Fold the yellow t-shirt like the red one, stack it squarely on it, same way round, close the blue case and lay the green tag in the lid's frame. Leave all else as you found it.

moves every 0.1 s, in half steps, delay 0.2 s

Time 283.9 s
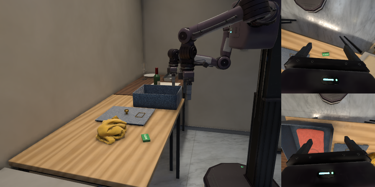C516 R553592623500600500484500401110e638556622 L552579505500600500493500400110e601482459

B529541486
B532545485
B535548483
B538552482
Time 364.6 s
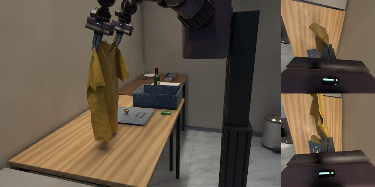C516 R464517537461591487410466528002e540450602 L448517488467594511411466529002e493442410

hold
hold
hold
hold
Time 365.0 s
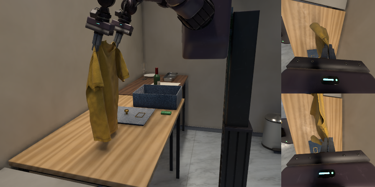C516 R464517537461591487410466528002e540450602 L448517488467594511411466529002e493442410

hold
hold
hold
hold
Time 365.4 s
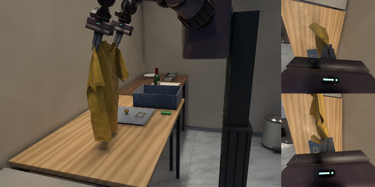C516 R464517537461591487410466528002e540450602 L448517488467594511411466529002e493442410

hold
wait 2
R495498502501494498500 L496498503498506499500
R487498504504486497500 L488500505497512496500
R483500507504482497500 L483500507496514494500
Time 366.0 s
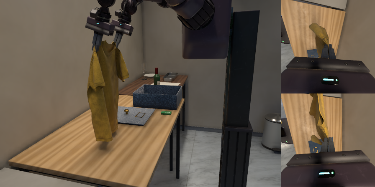C516 R464517537461591487410466528002e539450602 L448517488468594511411466530002e493442410

R480502508504480497500 L478500507495516493500
R478502507504478497500 L478500509494520495500
R478500507504476497500 L478500509494520495500
R478498509504474496500 L478498509493522492500e489492535
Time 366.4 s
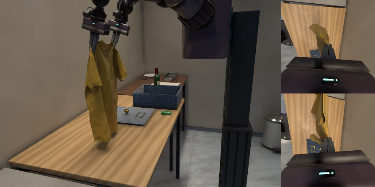C516 R459517538466593484406468514002e537450600 L444517489473596511414471541002e491442414

R475498510504472496500 L475498510493524492500e488490541
R473500509504472496500 L472498511494524495500
R472500511504472496500 L472500511493524492500
R472500511504472496500 L473500509493524492500
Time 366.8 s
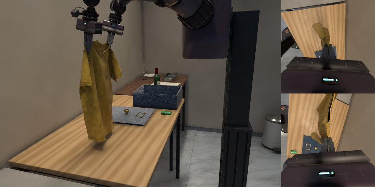C516 R453517540473594481405471494002e533449596 L437517491481598510421479557002e489440421

R472500511504472496500 L473500509493524492500
R475498510504472496500 L473500509493524492500
R475498510506472496500 L474500507492524494500
R477500511506474496500e473488444 L476498508492522494500
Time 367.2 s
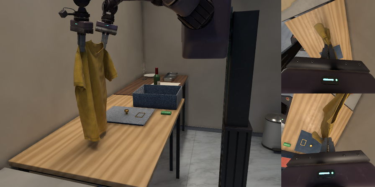C516 R446518542481596479407475472002e528448588 L431518494489599507432487572002e486440432

R479500510504476496500e474486440 L478498507495520493500
R480498508504478497500e473492442 L481498506494520495500
R481500506504480497500e473500444 L481498506494518495500
R483502507504482497500e476500445 L482500504494516495500
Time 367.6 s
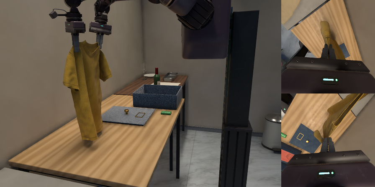C516 R440518545489597479414480454002e523445577 L424518495496600504444495583002e485440444

R487498507504484497500e483496449 L487500504496514496500
R496496504503490499500e490498466 L494498504
hold
hold
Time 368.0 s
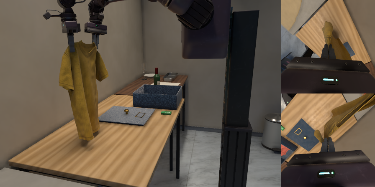C516 R436518546494598480420483442002e521443569 L420518497500600500454500589002e485442453

hold
hold
hold
L504500500500502500500
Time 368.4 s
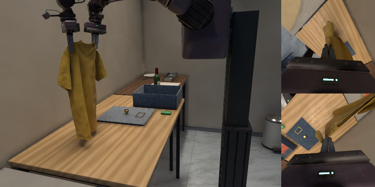C516 R436518546493598481420483442002e521443569 L420518497499600500454500589002e485442453

L505500498
R506500501500498500500 L505498498500500500500
L505498498
hold
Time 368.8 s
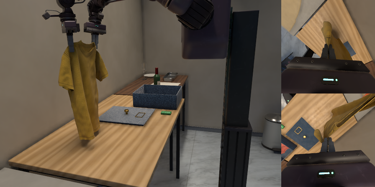C516 R436518546494598481420483442002e521443569 L420518497500600500454500589002e485442453

hold
hold
hold
hold
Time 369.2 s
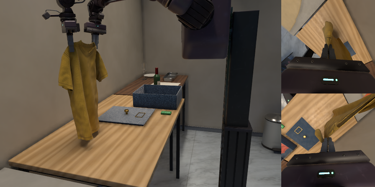C516 R436518546494598480421483441002e521443569 L420518497500600500454500589002e485442453

hold
hold
hold
hold
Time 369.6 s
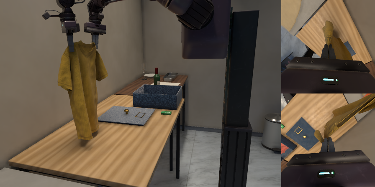C516 R436518546494598480421483441002e521443569 L420518497500600500454500589002e485442453

hold
hold
hold
hold
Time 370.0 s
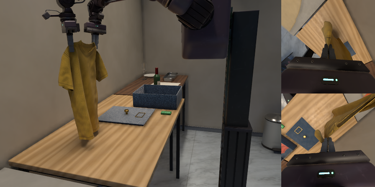C516 R436518546494598480421483441002e521443569 L420518497500600500454500589002e485442453

hold
hold
hold
hold
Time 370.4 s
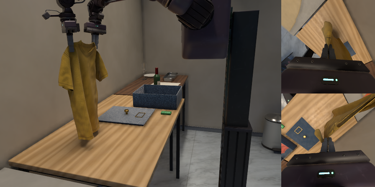C516 R436518546494598480421483441002e521443569 L420518497500600500454500589002e485442453

hold
hold
hold
hold
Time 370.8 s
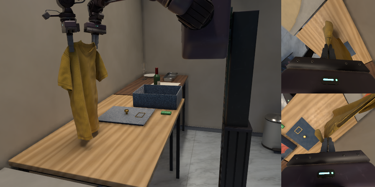C516 R436518546494598480421483441002e521443569 L420518497500600500454500589002e485442453

hold
hold
hold
hold
hold
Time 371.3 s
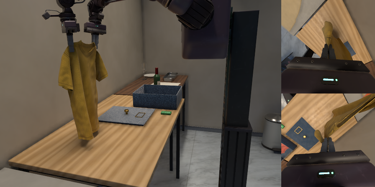C516 R436518546494598480421483441002e521443569 L420518497500600500454500589002e485442453

hold
hold
hold
hold
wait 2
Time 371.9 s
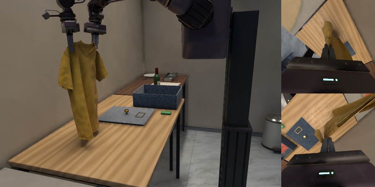C516 R436518546494598480421483441002e521443569 L420518497500600500454500589002e485442453

hold
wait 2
B502500500
B508500500
B516500500
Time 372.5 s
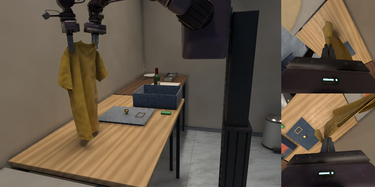C516 R436518546494598480421483441002e521443569 L420518497500600500454500589002e485442453

B525500500
B531500500
B534500500
B533500499
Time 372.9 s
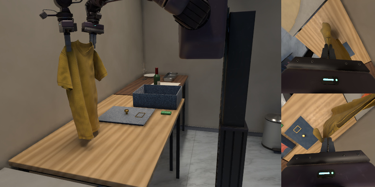C516 R429518548493598481421483441002e511444571 L413518499499600500454500589002e475443457

B529500499
B521500500
B512500500
hold
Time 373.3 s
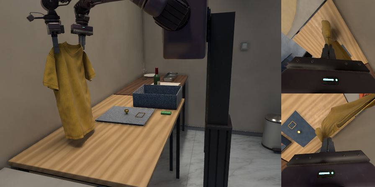C516 R414519554494598480421483442002e500443576 L398519504500600500454500589002e463442460

hold
hold
hold
hold
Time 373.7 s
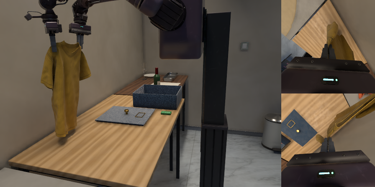C516 R414518553493598481421483442002e499443577 L398517504499600500454500589002e463442460

hold
hold
hold
hold
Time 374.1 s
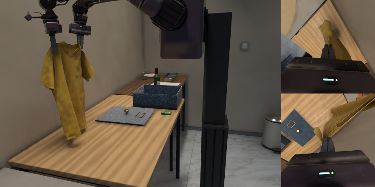C516 R413518554494598480421483442002e499443576 L397518505500600500454500589002e462442461

R507498499 L507498499
R504502500501502498500 L504504500500498500500
R502510501504504497500 L504514502500494500500
R504514502505506494500 L504520502500490500500
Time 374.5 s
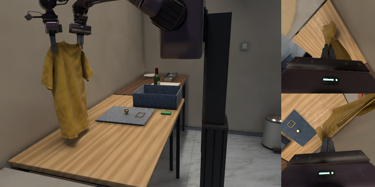C516 R414518554494598481420483442002e498443576 L398518504500600500454500589002e462442461

R505516503506510492500 L506522501500488500500
R506516501508510493500 L509522500500486500500
R508518502508510493500 L510524498500484500500
R508518502508512493500 L512524499500486500500
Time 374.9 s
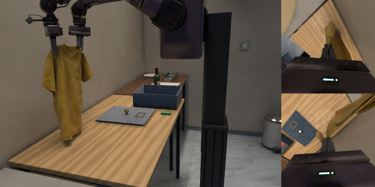C516 R414521554497599485416490446002e496445571 L398523505500600500447500585002e460445459

R508520502509512491500 L513524500500492500500
R510522503509510491500 L516524499500496500500
R512522499 L522522496
R519524498501502498500 L532522494
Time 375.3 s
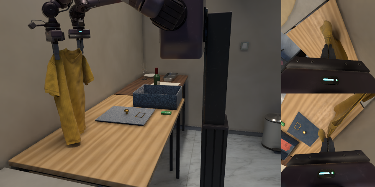C516 R414526554503600491412498453002e493448565 L399528505500600500440500580002e459447456

R532524498 L540522491
R541526494 L545522491
R547526492 L545522491
R549526491 L546524489
